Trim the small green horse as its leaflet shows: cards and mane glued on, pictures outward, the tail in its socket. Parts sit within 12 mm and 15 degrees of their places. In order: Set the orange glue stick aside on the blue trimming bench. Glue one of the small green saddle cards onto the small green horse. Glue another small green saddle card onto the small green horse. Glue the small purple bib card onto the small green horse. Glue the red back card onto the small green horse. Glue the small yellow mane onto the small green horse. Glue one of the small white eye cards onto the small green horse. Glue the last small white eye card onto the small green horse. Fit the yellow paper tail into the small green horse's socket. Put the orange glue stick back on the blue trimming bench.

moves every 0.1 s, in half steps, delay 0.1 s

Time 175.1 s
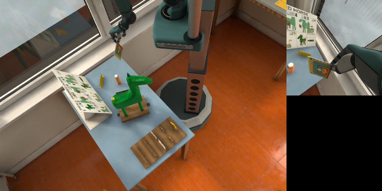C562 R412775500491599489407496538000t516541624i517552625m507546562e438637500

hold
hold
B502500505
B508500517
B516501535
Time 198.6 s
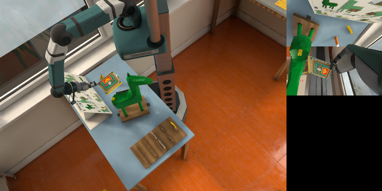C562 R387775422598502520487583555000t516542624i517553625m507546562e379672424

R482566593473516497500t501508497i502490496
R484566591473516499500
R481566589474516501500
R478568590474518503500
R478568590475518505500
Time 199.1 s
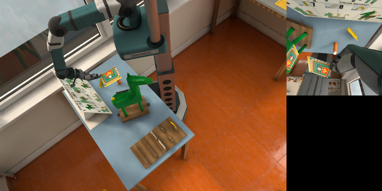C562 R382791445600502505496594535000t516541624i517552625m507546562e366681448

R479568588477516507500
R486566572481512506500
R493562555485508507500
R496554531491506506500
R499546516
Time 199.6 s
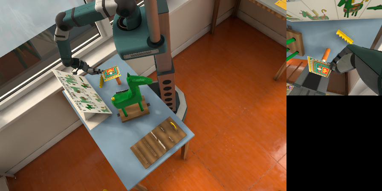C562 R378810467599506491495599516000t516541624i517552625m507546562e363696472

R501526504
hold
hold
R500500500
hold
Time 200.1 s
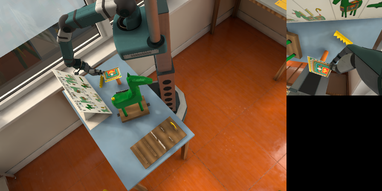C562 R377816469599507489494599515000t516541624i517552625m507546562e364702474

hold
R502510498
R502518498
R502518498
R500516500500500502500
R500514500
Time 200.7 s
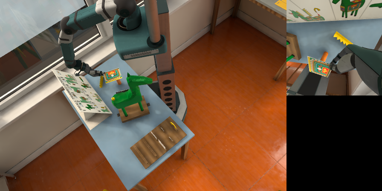C562 R378819468599507489494599515000t516541624i517552625m507546562e365705474

R500512500
hold
R500502500t502509497i501492497
hold
hold
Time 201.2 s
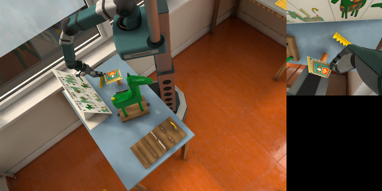C562 R378822468599508489494599515000t516541624i517552625m507546562e365707474

hold
R509492506500502500500
R520486510502504500500
R523496512502506500500
R522510510500506500500
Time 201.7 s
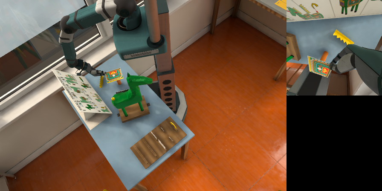C562 R380820470599508487494599516000t516541624i517552625m507546562e365705475

R513510505
R504504501
hold
R502498500
R507492503500502502500
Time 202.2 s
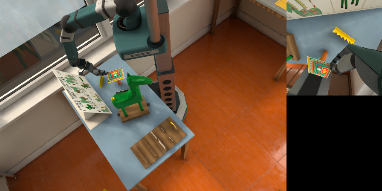C562 R383822471599508485494599516000t516541624i517552625m507546562e365705477

R513486505502504502500
R518496507502504500500
R518510507500504500500
R511512504
hold
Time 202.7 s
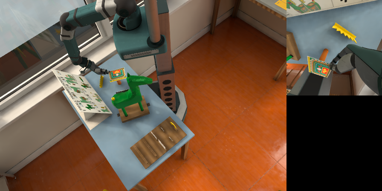C562 R386821472598509482494598517000t516541624i517552625m507546562e364703479

R500500500
R500498502500502500500
R500492512500506500500
R501486524500510498500
R500498531500514498500
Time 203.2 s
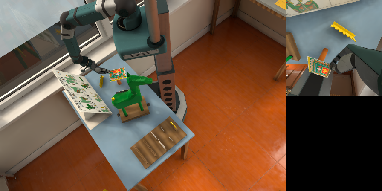C562 R387820474597509479495598517000t516541624i517552625m507546562e364702480

R502512528500512498500
R501510516
R501504504500502500500
R500500498
R498498498
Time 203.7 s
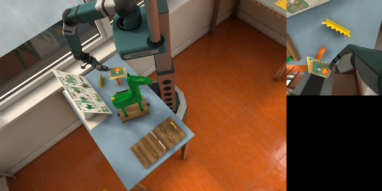C562 R387822479596508472497599517000t516541624i517552625m507546562e365704488

R491492498500498500500
R485486495500496500500
R480496494500496500500
R482510493500496500500
R491512496
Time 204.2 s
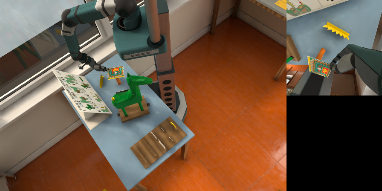C562 R384821477596508474497598517000t516541624i517552625m507546562e365703486

hold
hold
R500498498500498500500
R499492474500488500500
R500486449500478502500
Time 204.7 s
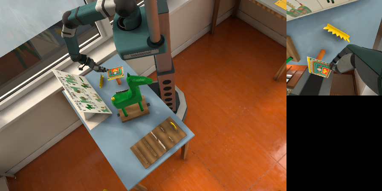C562 R383821476597508477496599517000t516541624i517552625m507546562e365705485

R504496438498474502500
R506510442498474502500
R505510466498484500500
hold
hold
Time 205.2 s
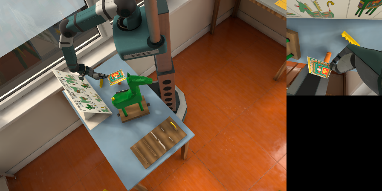C562 R384821464600509496492599515000t516541624i517552625m507546562e365704468

hold
R500500500
hold
hold
hold
R500480500
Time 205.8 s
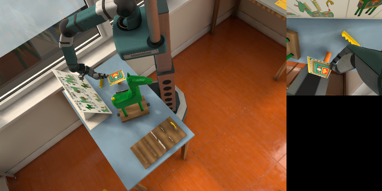C562 R384821464600509496492599515000t516541624i517552625m507546562e365704468

R500458498
R498440488504500501500
R501428473508498500500
R506418448518494498500
R512414426526492497500
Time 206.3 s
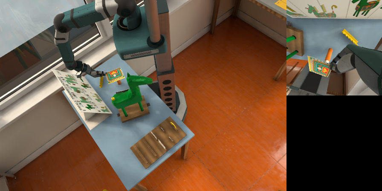C562 R384811463599510496491598517000t516541624i517552625m507546562e363691465

R517412415531492500500
R521416414531490502500
R521418414531490504500
R519418412532492506500
R517420411530492508500
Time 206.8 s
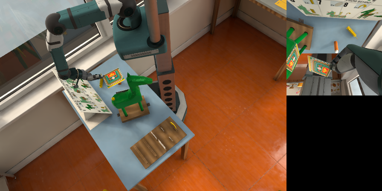C562 R388786439599511508487589543000t516541624i517552625m507546562e371670440

R516426409531492510500
R517436405531494514500
R520450400535496519500
R526470397536500525500
R530486398537502531500
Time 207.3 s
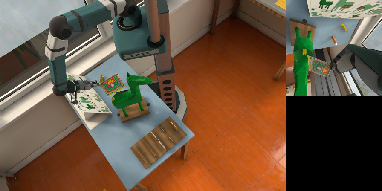C562 R393769416597519518474572564000t516541624i517552625m507546562e387659419

R542502406538504535500
R553512418541506539500
R561520439543508540500
R565528458543508542500
R564540473541506541500
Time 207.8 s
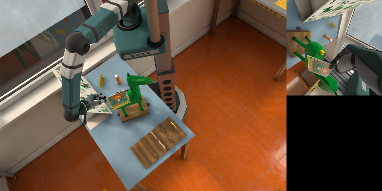C562 R405768390587541527459532585000t516541624i517552625m507546562e405668402

R560550482541504539500
R543558489535502530500
R525560495524500518500
R511552502516500507500
R503542505511500502500
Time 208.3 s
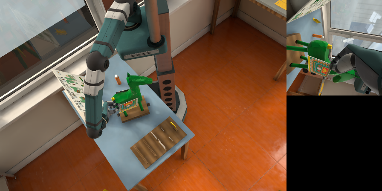C562 R421782384571556543458485590000t516541624i517552625m507546562e419692394

R501524506
hold
hold
hold
R498500500
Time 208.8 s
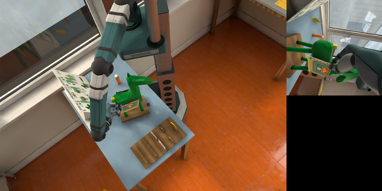C562 R422789384570554546458478588000t516541624i517552625m507546562e420701395

R497500505500502498500
R493500514
R490500520502504498500
R491500524502504498500
R493500524502504498500
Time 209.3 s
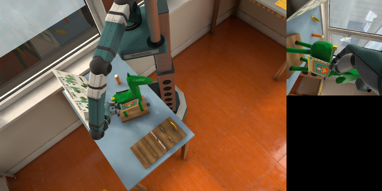C562 R420789387572553545460479589000t516541624i517552625m507546562e418699396

R494500522500504498500
R496500519
R497498515500502500500
R496498509502502500500
R499500504
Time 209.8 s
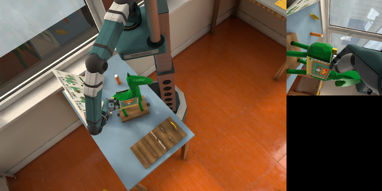C562 R419789392574552542463479591000t516541624i517552625m507546562e415695396

R500500502500500500500
hold
hold
hold
hold
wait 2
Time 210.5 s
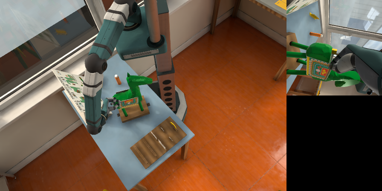C562 R419789393575551542463479591000t516541624i517552625m507546562e414695396

hold
hold
hold
hold
hold
hold
hold
hold
hold
hold
hold
R500500502
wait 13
R500500502496500499500
R500500502493498497500
R500500500491498496500
R500500500491498496500
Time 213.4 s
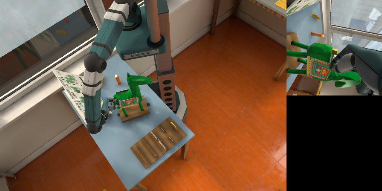C562 R419789393575552541462483591000t516541624i517552625m507546562e414694396

R498500500491498498500
R498500502493498497500
hold
R500498500
hold
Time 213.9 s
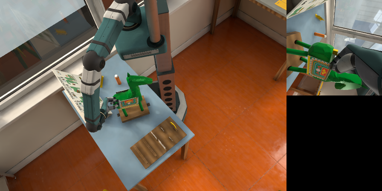C562 R418789393576552539461489592000t516541624i517553625m507546562e413690396

hold
hold
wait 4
R506502480498496498500
R512498459496490499500
R522482447495488505500
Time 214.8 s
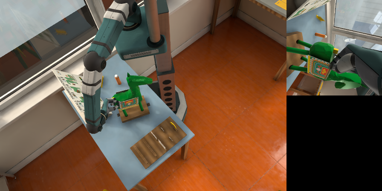C562 R419789390575552540459490591000t516541624i517553625m507546562e414691396

R532462445492488512500
R538436447488490521500
R543416450485494528500
R545408452486496529500
R544414456485498528500
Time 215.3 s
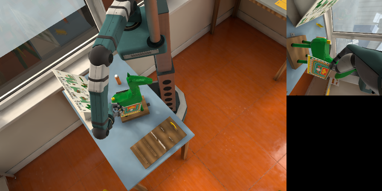C562 R427777377563566541453491588000t516541624i517553625m507546562e426678392

R535430462488500521500
R525448472491500514500
R513472485495500507500
hold
R498498500
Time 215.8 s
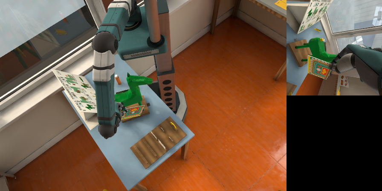C562 R436760367549580534453491588000t516541624i517553625m507546562e436661393

hold
R496504503
R486524513505500493500
R474546524509500486500
R464566534514502481500
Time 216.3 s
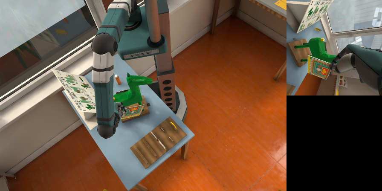C562 R434764369552577536453491588000t516541624i517553625m507546562e434663393

R459578541516502476500
R456584544515504472500
R458582543513504473500
R467568539514506479500
R476548533516508489500
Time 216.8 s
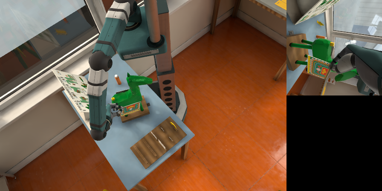C562 R423784381570557543454490588000t516541624i517553625m507546562e423687393

R485526526516508499500
R493510518515506505500
R498504511509504504500
hold
hold
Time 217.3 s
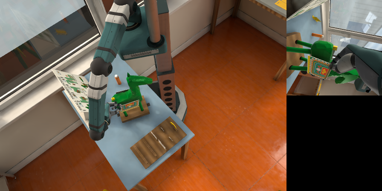C562 R421789386573551546459479589000t516541624i517553625m507546562e419702396

hold
R496498511502502500500
R492500522502504500500
R491500526502506500500
R491500524502506500500
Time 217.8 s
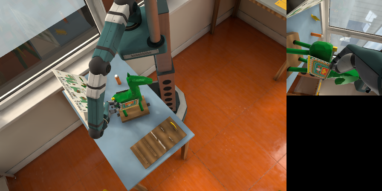C562 R420789388574551545460478589000t516541624i517553625m507546562e417700396

R494500522502504500500
R497498515
R500498508
R501500504500500500500
hold
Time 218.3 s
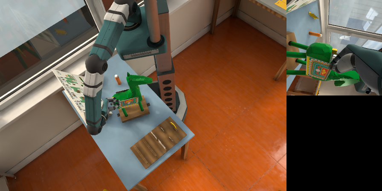C562 R419789393575550543463478590000t516541624i517553625m507546562e414697397

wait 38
Rt501507498i500494498
Rt501505499i500496499m500499501
Rt501503499i500497499m500499502
Rt501502499i500498499m500499503
Rm500499504
Rt501502499m500499504
Rt500501500i500499500m500500504
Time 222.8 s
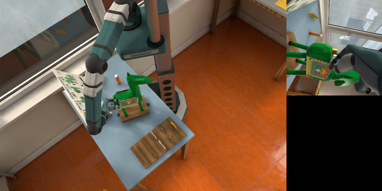C562 R419789393575550543463478590000t516541624i516554625m507544566e414697397

hold
Rm500500502
Rm500500502
hold
hold
Rm500500501
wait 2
Rt500501500i500499500
Rt501500500i500499500
Rt500498500i500502500
Rt500495500i499505500
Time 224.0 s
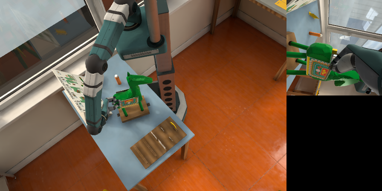C562 R419789393575550543463478590000t515540625i516554626m507544571e414697397

Rt500494500i499507500
Rt500495500i499505500m500500502
hold
Rt500499500
Rm500500501
hold
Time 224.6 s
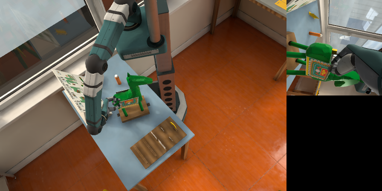C562 R419789393575550543463478590004t515533624i515560626m507544574e414697397

hold
R492468483
R485440466496500501500
R484456452474496503500
R485486446452492504500
R483498444442490504500
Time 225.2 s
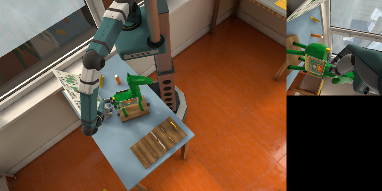C562 R416781385574556537462490592004t515533625i515560626m507544574e414688396

R479498445438490506500
R478498443438488508500
R478496443439486510500
R480496441441486512500
R480494441442484514500
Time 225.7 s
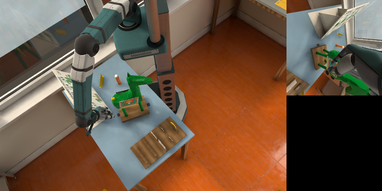C562 R410782370567573511452533581004t515533625i515560626m507544574e414665398

R479494439440482516500
R477492439442482518500
R477490439443482520500
R479490437443482522500
R479486439444482524500
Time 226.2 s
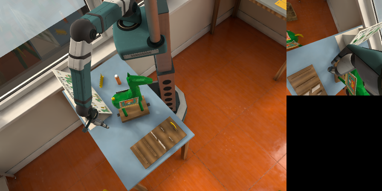C562 R403780350555580476431560541004t515533625i515560626m507544574e416650402

R477484439446482525500
R478484441446482527500
R478482441447482529500
R478480443449484531500
R480482451455486528500
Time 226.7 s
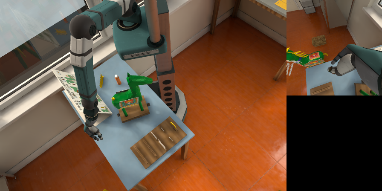C562 R396775332542573446413549498004t515533625i515560626m507544574e417647404

R488490472473492518500
R496498491489498506500
hold
hold
hold
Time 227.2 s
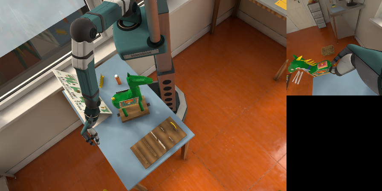C562 R394773327537567436408537486004t515533625i515560626m507544574e417649402

hold
B496500504
B485500517
B470499534
R510498500 B457498549
B449497557
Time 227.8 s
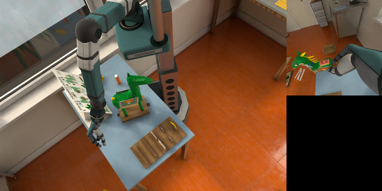C562 R407773324541567438409538482004t515533625i515560626m507544574e427649401

R502498502 B446497559
B448497555
B456498548
B469499534
R494502499 B484500516
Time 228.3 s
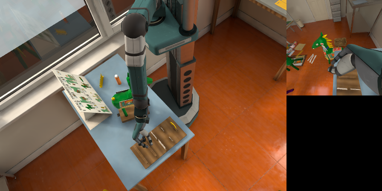C562 R469773322553567448415538463004t515533625i515560626m507544574e470650401

R488502500 B492500498
B489500481
B478500465
B467501451
R505496503 B459502439
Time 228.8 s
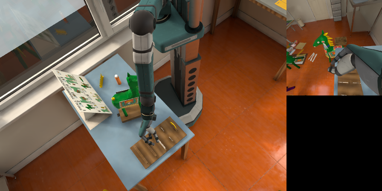C562 R471773326551567447414538465004t515533625i515560626m507544574e476649406

R496500501 B455503432
B454503431
R500500500 B456503436
B461502443
B469501454
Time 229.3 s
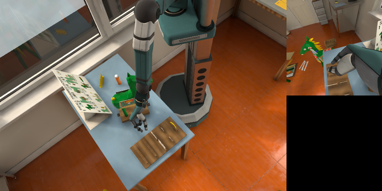C562 R456773345537567436408537487004t515533625i515560626m507544574e480649420

R498502498 B478501468
B489500483
R502500498
hold
R498500500
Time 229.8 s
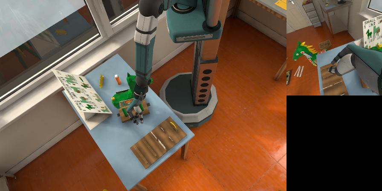C562 R452773353530567432407538497004t515533625i515560626m507544574e483650426

hold
hold
hold
R517538492504482511500t500498500i500502500
R538576484507464525500t500496500i500504500
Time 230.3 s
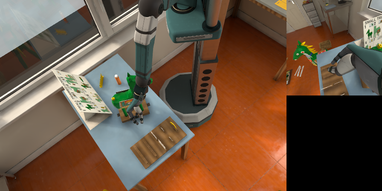C562 R452773353530567432407538496004t515533625i515560626m507544574e483649426

R547592480508454531500
R549594482509452533500
R550594484509452533500
R550592484509454533500
R544588485506460529500
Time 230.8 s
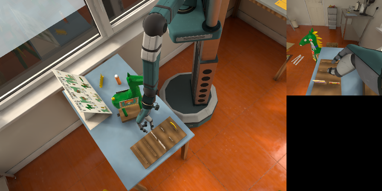C562 R464797349533582452409514461010t515529624i516564626m507544574e486670418

R536582487505468524500
R523570493503480516500
R510556500
R504532501498498502500
hold
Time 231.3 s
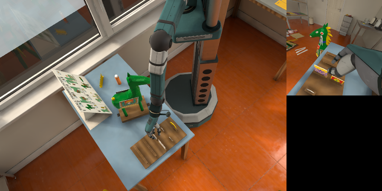C562 R471818347528589464420500440010t515529624i516564626m507544574e490690415

hold
hold
R503518495
R506536491
R506538491498500500500
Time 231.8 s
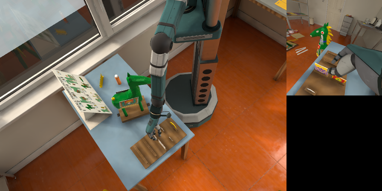C562 R472822346528589463420500440010t515529624i516564626m507544574e490693415

R505530495498500500500
R502524500
R500518500500500500500
R500510500
hold
